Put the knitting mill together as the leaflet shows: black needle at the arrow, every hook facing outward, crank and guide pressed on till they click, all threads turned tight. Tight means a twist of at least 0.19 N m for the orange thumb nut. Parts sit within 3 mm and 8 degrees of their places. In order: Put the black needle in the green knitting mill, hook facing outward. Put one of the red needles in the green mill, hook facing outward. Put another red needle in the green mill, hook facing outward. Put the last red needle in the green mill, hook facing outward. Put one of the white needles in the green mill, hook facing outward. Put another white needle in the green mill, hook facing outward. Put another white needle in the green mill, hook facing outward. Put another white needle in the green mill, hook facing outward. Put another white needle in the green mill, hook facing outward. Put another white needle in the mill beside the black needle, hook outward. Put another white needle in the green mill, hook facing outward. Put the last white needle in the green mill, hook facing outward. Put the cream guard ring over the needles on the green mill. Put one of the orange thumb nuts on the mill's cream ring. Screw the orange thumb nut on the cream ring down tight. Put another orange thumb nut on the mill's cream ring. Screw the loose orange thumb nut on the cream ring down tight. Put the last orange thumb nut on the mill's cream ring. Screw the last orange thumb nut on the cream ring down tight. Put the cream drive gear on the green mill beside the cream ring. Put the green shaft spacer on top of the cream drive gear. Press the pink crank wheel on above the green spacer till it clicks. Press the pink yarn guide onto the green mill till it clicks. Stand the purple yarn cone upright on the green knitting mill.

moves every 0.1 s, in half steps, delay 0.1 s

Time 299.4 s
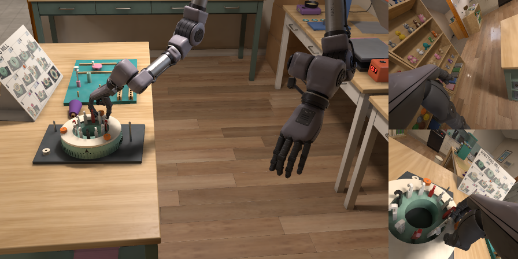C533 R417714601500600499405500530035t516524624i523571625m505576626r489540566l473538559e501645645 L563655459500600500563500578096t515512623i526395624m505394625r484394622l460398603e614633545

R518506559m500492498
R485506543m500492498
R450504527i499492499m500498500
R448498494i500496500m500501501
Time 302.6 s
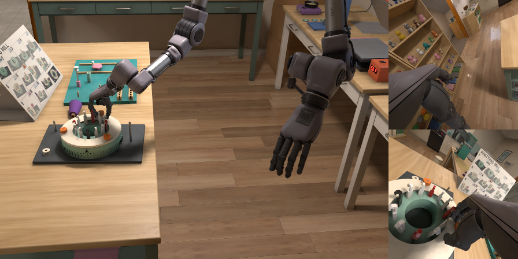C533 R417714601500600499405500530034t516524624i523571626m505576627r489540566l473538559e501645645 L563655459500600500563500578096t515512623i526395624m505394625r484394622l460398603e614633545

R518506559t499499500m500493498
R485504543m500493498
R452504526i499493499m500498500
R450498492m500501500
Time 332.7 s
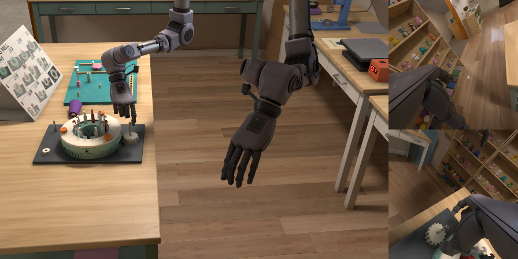C533 R444706586499600499536499407041t515508625i524584626m505543574r489540566l473538559e491651661 L533655449500600500563500578096t515512623i526395624m505394625r484394622l460398603e584633536

R449482597499570498500t500506500i499492500
R445496605500576500500t500510500i499490500
R445498605500578500500t500509500i499493500
R448498598500574500500t500508500i500495500
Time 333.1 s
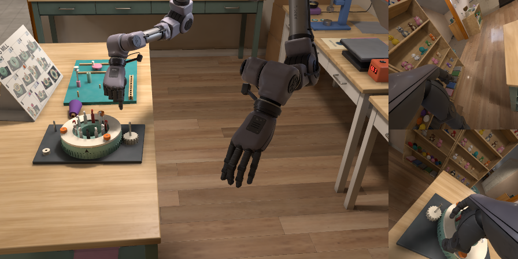C533 R434702606499600499487499401029t515515625i523574626m505543574r489540566l473538559e490647686 L533656449500600500563500578096t515512623i526395624m505394625r484394622l460398603e584633536

R453500592500568500500t500499500
R457500584501562502500t500504499i499491498m500500499r500500499l500500499
R457500584501562502500t500501500i500498500m500500501r500500501l500500501
R458498578501558502500t500501500m500500501r500500501l500500501
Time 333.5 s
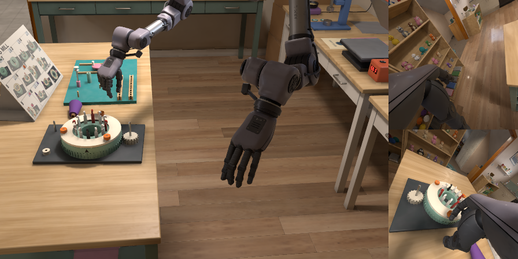C533 R425701624500600500443500418020t515520624i522567625m505543573r489540565l473538559e490638704 L533656449500600500563500578096t515512623i526395624m505394625r484394622l460398603e584633536

R458498578501558502500t500507499i499496499m500500499r500500499l500500499
R459500580501558502500t500501500i500501500m500501500r500500499l500500499
R457502584501558502500t500501500m500500501
R452500593501550502500m500500501r500500501l500500501
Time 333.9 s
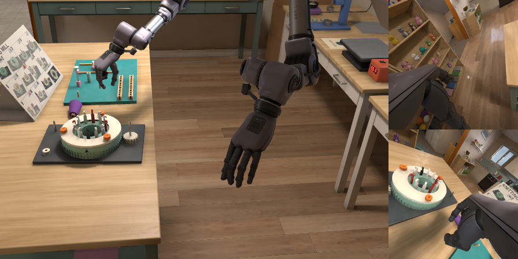C533 R416701640500600500415500448017t515524624i522567625m505544574r489540565l473538559e487631714 L533655449500600500563500578096t515512623i526395624m505394625r484394622l460398603e584633536

R445498605501542502500
R441498613501536502500
R439498617500536500500
R439498617500538500500
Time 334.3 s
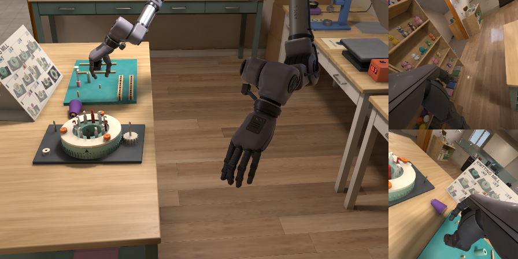C533 R405700662500600500403500475019t515523624i522569625m505544575r489540566l473538560e474616725 L533656450500600500563500578096t515512623i526395624m505394625r484394622l460398603e584633536

R438496618500540500500
R441496615500538500500
R439498619500538500500
R441504613500538500500
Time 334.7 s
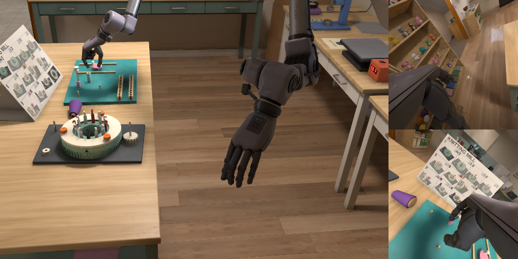C533 R392700687500600500400500502019t515523624i522569625m505544575r489540566l473538560e457596730 L533656449500600500563500578096t515512623i526395624m505394625r484394622l460398603e584633536

R445512605501538502500
R462536573501526502500
R481562541
R498564511
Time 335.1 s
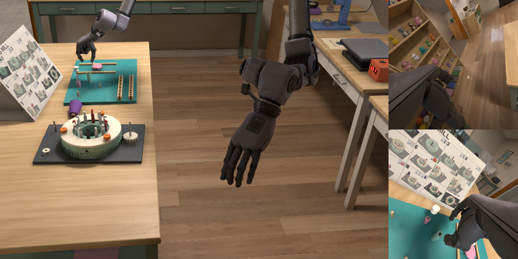C533 R382705706500600500403500524019t515523624i522569625m505544575r489540566l473538560e455596729 L533656450500600500563500578096t515512623i526395624m505394625r484394622l460398603e584633536

R500548500
R499524496
R500510497
hold
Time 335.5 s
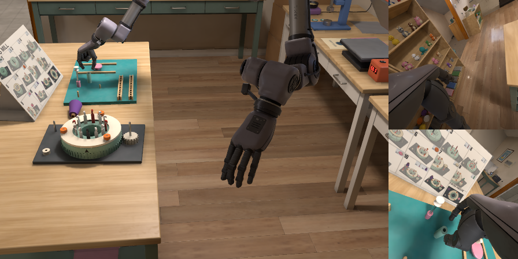C533 R382713706500600500403500523019t515523624i522569625m505544574r489540566l473538560e463611725 L533655449500600500563500578096t515512623i526395624m505394625r484394622l460398603e584633536

hold
R502500499
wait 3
R499520498
R500538497
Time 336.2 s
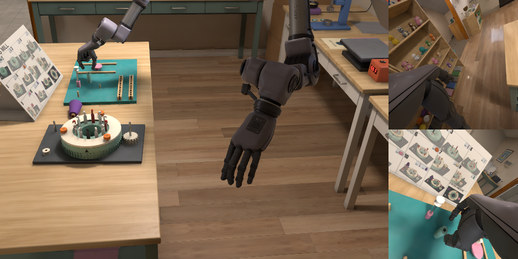C533 R382713706500600500403500523019t515523624i522569625m505544574r489540566l473538560e463611725 L533656449500600500563500578096t515512623i526395624m505394625r484394622l460398603e584633536

R502542496
R500532497
R499518498
hold
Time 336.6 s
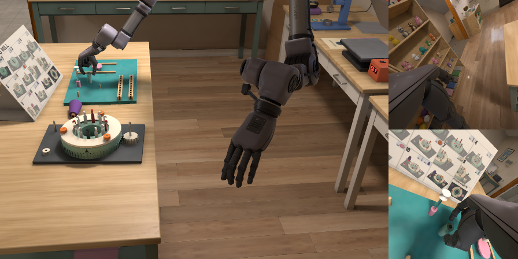C533 R382721706500600500403500524019t515523624i522569625m505544574r489540566l473538560e466620719 L533655449500600500563500578096t515512623i526395624m505394625r484394622l460398603e584633536

hold
hold
R500500500t500504500i500497500
Rt500505500i500496500
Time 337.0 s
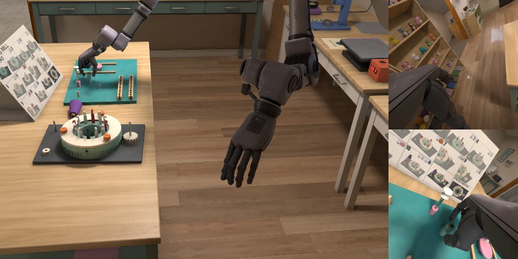C533 R382721706500600500403500523019t515523624i522569625m505544574r489540566l473538560e466621718 L533656449500600500563500578096t515512623i526395624m505394625r484394622l460398603e584633536

Rt500505500i500496500
Rt500504500i500496500
Rt500504500i500496500
Rt500504500i500496500
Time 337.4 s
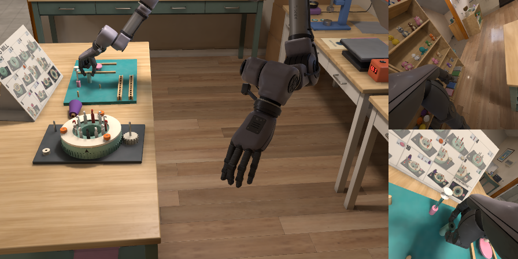C533 R382721706500600500403500523010t515529624i522564625m505544574r489540566l473538560e466621718 L533656449500600500563500578096t515512623i526395624m505394625r484394622l460398603e584633536

Rt500504500i500496500
Rt500500499i500499500
Rt501504499i500496499m500500499r500500499l500500499
Rt501509498i499492497m500500497r500500497l500500497
Rt501510498i499491497
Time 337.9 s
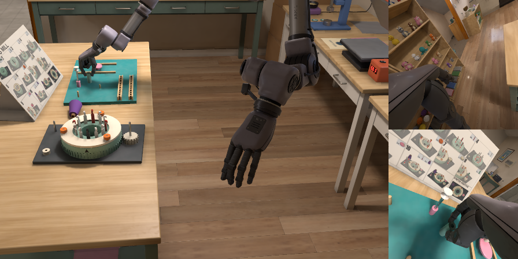C533 R382721706500600500403500523007t515531624i522562626m505544574r489540566l473538559e466621718 L533655449500600500563500578096t515512623i526395624m505394625r484394622l460398603e584633536

Rt501510498i499490497m500500497r500500497l500500497
Rt501510497m500500497r500500497l500500498
Rt501508498i499492498m500500497l500500498
Rt502504499i500495499m500500497r500500497l500500498
